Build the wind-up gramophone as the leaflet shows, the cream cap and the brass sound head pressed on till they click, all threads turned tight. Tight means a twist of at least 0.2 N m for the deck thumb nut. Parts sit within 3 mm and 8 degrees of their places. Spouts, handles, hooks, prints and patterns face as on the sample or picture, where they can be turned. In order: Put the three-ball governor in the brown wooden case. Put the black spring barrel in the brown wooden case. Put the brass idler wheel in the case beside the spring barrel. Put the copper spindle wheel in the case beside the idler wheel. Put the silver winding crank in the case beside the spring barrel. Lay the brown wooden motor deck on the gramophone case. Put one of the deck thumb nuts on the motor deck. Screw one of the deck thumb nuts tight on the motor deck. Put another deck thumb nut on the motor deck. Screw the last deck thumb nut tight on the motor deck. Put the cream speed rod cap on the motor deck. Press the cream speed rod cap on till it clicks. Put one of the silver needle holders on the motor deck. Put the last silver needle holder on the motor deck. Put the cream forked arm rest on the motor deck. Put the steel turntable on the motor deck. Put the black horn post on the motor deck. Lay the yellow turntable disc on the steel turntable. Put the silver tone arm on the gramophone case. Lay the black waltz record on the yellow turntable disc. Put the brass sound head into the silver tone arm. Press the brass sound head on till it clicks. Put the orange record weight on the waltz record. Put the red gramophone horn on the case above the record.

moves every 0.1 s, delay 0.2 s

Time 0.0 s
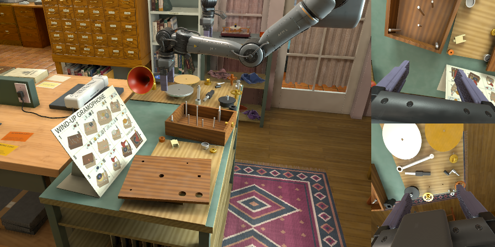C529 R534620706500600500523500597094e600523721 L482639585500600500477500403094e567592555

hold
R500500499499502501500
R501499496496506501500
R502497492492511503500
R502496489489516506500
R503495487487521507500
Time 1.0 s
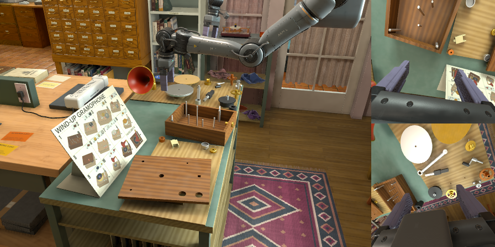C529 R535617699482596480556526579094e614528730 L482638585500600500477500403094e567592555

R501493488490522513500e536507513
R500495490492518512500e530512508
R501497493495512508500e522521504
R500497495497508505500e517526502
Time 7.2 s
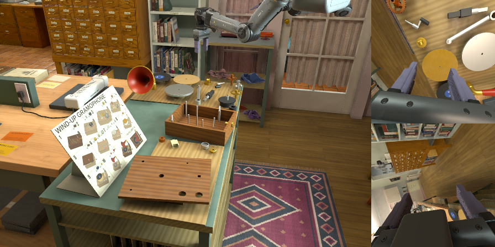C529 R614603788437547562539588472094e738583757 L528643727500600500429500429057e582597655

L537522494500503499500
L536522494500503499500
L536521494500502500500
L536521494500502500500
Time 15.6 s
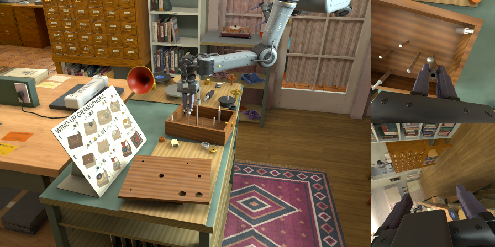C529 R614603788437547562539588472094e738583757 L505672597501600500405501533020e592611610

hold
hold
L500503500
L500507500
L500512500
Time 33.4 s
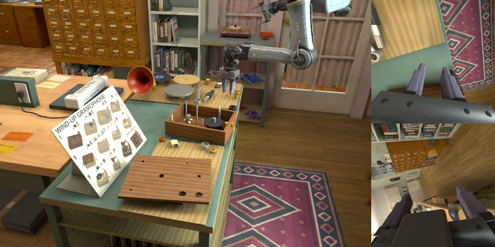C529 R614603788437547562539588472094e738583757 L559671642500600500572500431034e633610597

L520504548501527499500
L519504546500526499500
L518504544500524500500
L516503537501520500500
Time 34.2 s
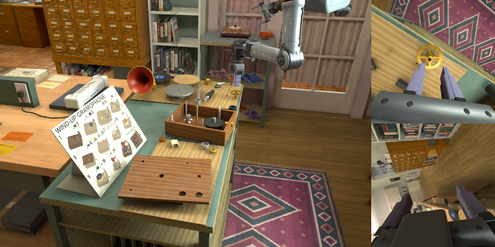C529 R614603788437547562539588472094e738583757 L574675677500600500513500401034e619613600

hold
hold
L500505500
L501510501
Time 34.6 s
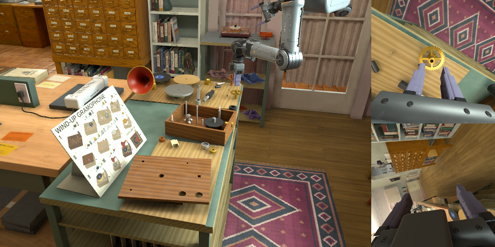C529 R614603788437547562539588472094e738583757 L574675677500600500511500401034e618613601

L503516503501500499500
L503520504
L502519503
L500515501
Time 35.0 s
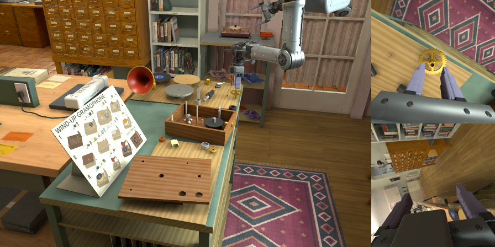C529 R614603788437547562539588472094e738583757 L575680678501600500511500401034e621613603

L500510500
L501506500
hold
hold
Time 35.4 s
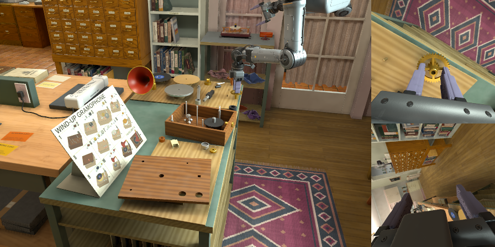C529 R614603788437547562539588472094e738583757 L575686679501600500511500401034e624613607

L500500500500500500466
hold
hold
hold
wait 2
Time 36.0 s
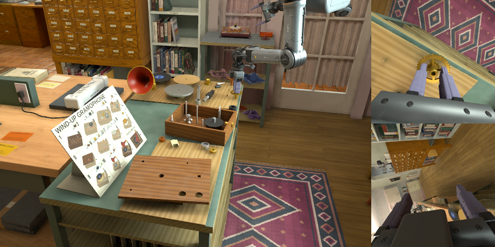C529 R614603788437547562539588472094e738583757 L575686679501600500511500401021e624613607

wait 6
L500496500
L500491500
L500483500
L499477498500499500500
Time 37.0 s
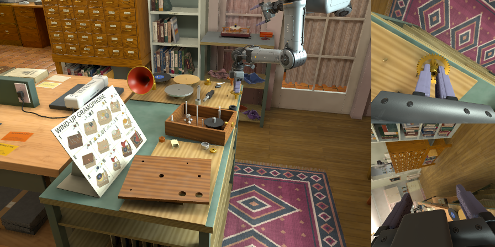C529 R614603788437547562539588472094e738583757 L575686679501600500511500401015e624613607

L494477491500495500500
L490481482500491500500
L485486472500486500500
L480490465500481500500
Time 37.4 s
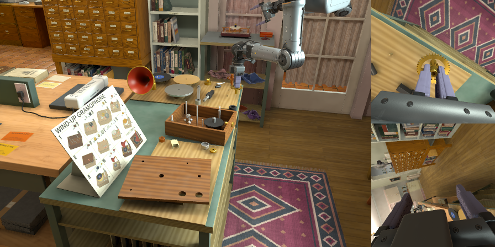C529 R614603788437547562539588472094e738583757 L574677677500600501515501401015e621613602

L477492461499479500500
L477492460499479500500
L476492459500479500500
L477492459500478500500
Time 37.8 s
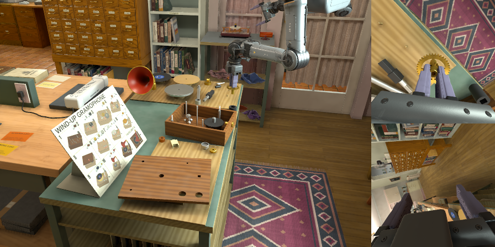C529 R614603788437547562539588472094e738583757 L566672663501600501540500408015e624612597

L477492460499478500500
L476492460499479500500
L476492459499479500500
L477493460499479500500
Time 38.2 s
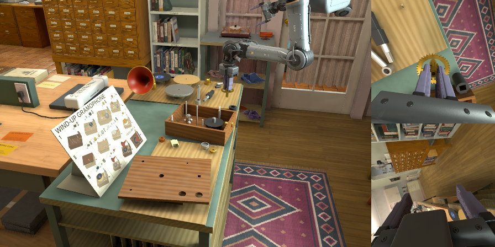C529 R614603788437547562539588472094e738583757 L556669645501600501567500426015e629611597

L476493460500479500500
L476493460500478500500
L477493460499478500500
L476494459499479500500
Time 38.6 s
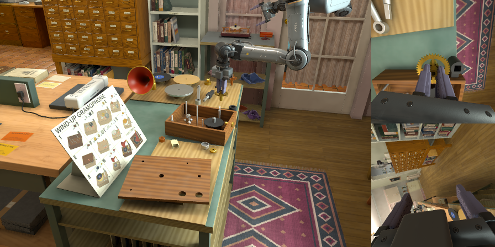C529 R614603788437547562539588472094e738583757 L546665627501600501587500452015e627612599

L477495459499479500500
L477495460499479500500
L476496459500479500500
L477497460500479500500
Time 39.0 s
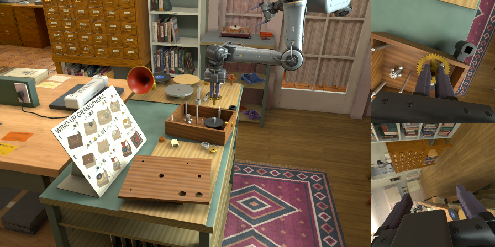C529 R614603788437547562539588472094e738583757 L536663609501600501599499483015e620613600

L478502462499480500500
L481507466499482500500
L486510476500487501500
L491510485499492501500
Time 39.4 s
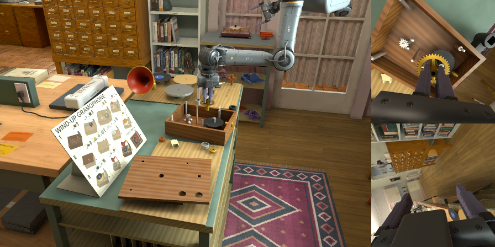C529 R614603788437547562539588472094e738583757 L526662591501600501599499515015e609613600

L496507493499496500500
hold
hold
hold
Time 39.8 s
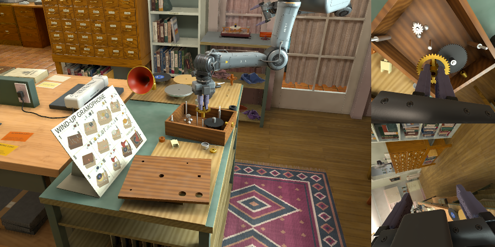C529 R614603788437547562539588472094e738583757 L522666584500600500596499529015e603613604

L500502500
L499505500
L499507500
L500508500
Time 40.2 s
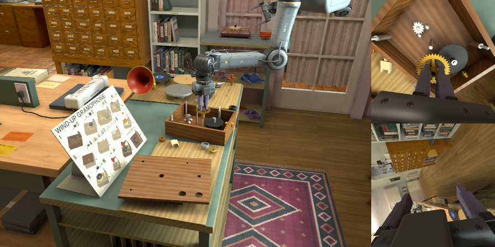C529 R614603788437547562539588472094e738583757 L522667583500600500596500529015e603613604

L500507500
L500506501
L500504500499501500500
L500502499
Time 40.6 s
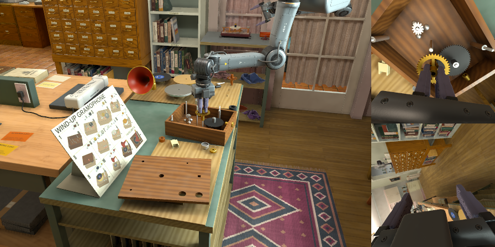C529 R614603788437547562539588472094e738583757 L521670584500600501596499529015e602613607

hold
hold
L500503500
L500506500
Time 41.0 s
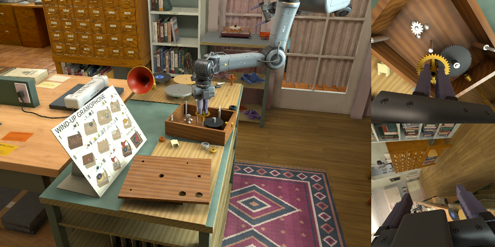C529 R614603788437547562539588472094e738583757 L521671583500600500596500528015e602613608

L500511500
L500516500
L500519500
L500518500
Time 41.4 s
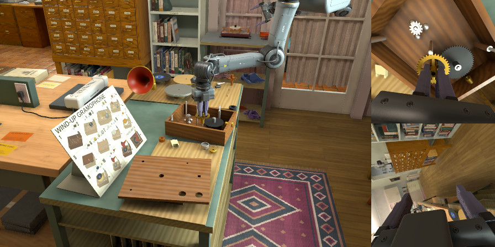C529 R614603788437547562539588472094e738583757 L521675583501600500596500528015e601613611

L500515500
L500512500
L500508500
hold
